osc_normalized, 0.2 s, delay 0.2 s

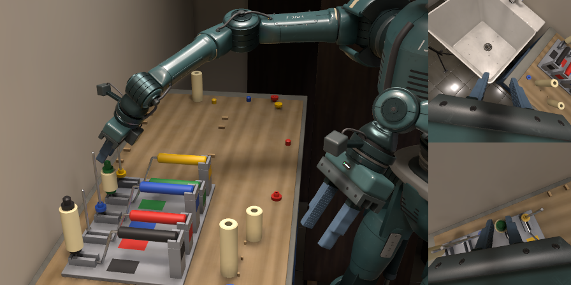R 701 -289 153, 42 -35 -84, -64 -77 0, 26. L 479 298 283, 54 0 -84, 0 -100 -1, 44. Base. Camera 852 896 807, -29 -83 -48, -94 34 -2

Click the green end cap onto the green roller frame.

[0.000, 0.000, 0.004, 0.000, 0.000, 0.000, 1.00, 0.000, 0.000, 0.000, 0.000, 0.000, 0.000, 0.20, 0.000, 0.000, 0.000]
